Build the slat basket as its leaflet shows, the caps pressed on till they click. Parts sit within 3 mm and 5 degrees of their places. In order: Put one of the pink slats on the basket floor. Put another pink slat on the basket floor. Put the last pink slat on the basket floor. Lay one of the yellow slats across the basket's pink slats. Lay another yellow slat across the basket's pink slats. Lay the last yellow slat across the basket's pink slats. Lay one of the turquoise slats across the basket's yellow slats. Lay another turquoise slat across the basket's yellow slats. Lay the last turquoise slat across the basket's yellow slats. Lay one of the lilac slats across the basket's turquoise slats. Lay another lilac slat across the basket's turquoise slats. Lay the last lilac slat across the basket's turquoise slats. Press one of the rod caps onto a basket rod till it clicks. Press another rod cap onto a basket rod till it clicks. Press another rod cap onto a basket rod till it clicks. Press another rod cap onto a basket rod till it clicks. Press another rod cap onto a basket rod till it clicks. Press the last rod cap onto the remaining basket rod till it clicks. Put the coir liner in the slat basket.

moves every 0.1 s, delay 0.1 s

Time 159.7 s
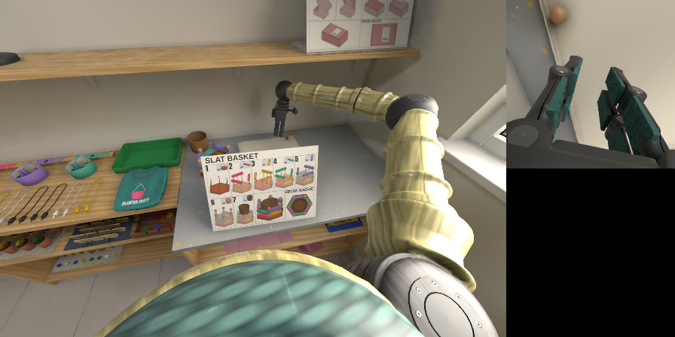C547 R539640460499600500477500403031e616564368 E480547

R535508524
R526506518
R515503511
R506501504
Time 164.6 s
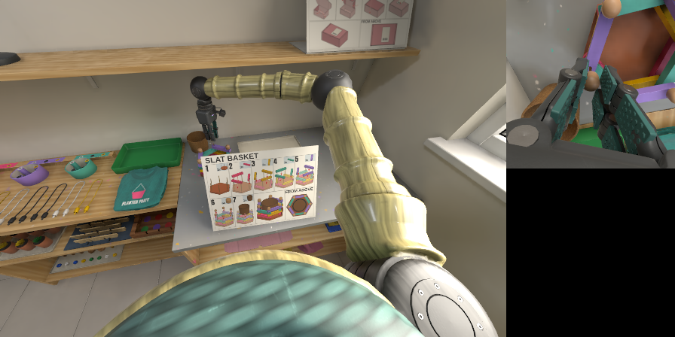C547 R446624428499600500467500406017e558553385 E480547

R500515501
R500516501
R500512500
R499509499e500507501
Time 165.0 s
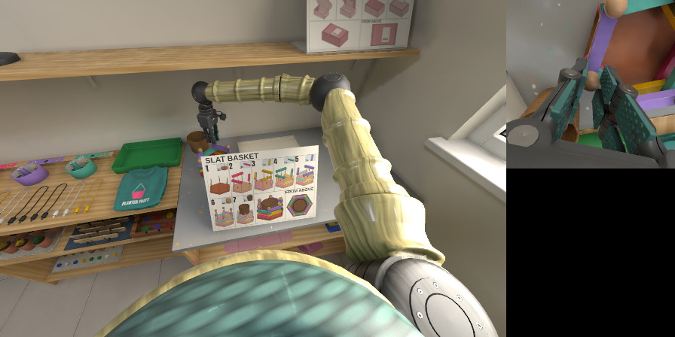C547 R446630428500600500467500406017e558555385 E480547

R499510500
R500511500
R500511500
hold
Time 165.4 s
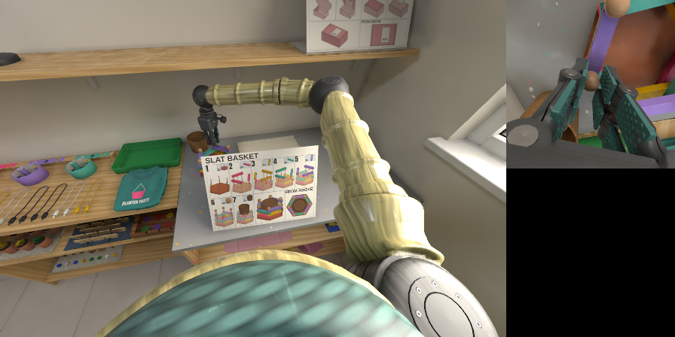C547 R446633428499600501467500405017e558557386 E480547

hold
R499504500
R499498500
R499496500
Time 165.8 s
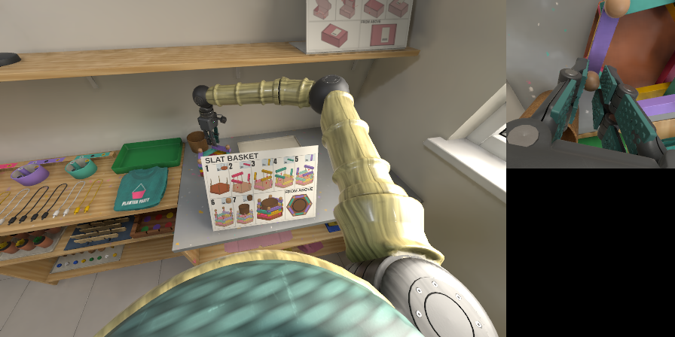C547 R446632428500600500467500405017e558556385 E480547

hold
hold
R500497500500500500511
R500497500
hold
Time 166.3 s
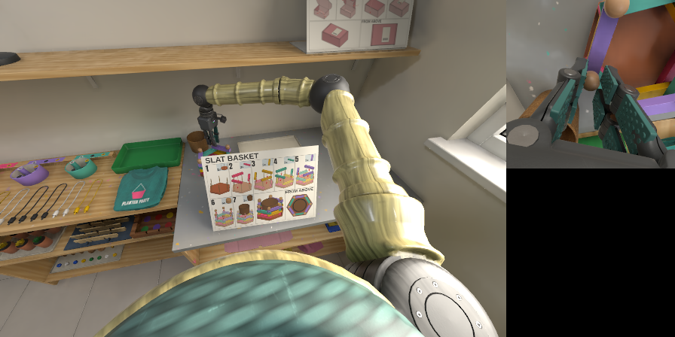C547 R446632428499600500467500405028e558556385 E480547

hold
R498494499e500501500
R494483497500498500500e499496499
R484479493501495500500e489490499
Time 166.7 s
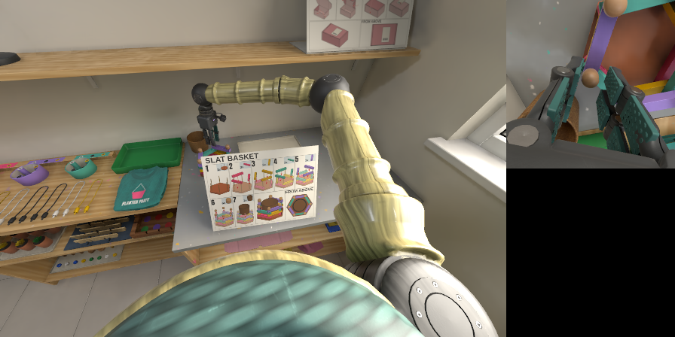C547 R445628427499600500468500405028e557555385 E480547

R470485488502491500500e476492500
R459493492503489499500e465497500
R456500503503489499500e457502500
R460503514503489499500e456506499
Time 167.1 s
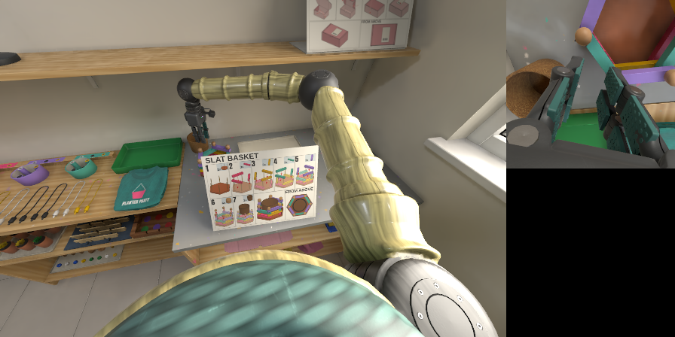C547 R430624425500600504483503402028e543553385 E480547

R468504522503489500500
R477506523503489500500
R486509518503489500500
R494510510503492500500
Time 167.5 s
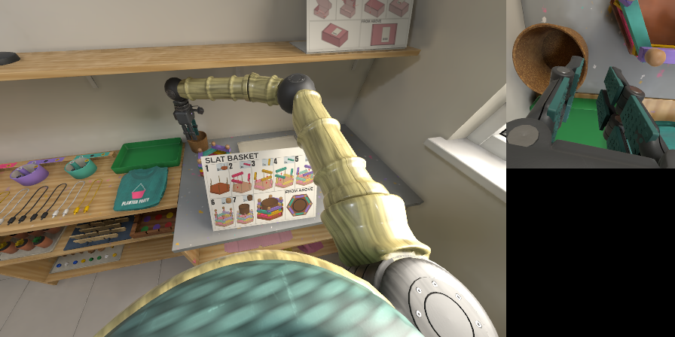C547 R419627434500600507499507400028e530556384 E480547

R498505504502496500500
R501500502
hold
R501500500
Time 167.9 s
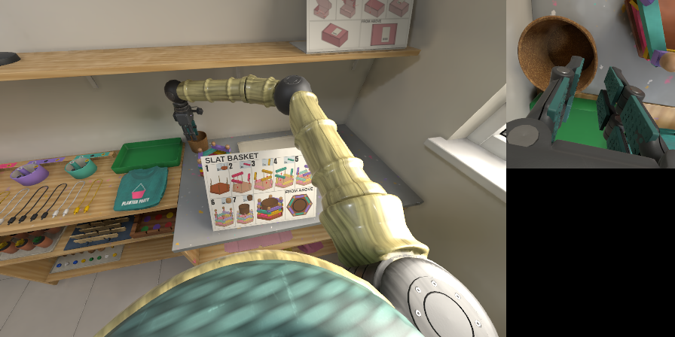C547 R419628435500600509503509400028e529556384 E480547

hold
hold
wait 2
R500514500e501510501
R500528500e499517502
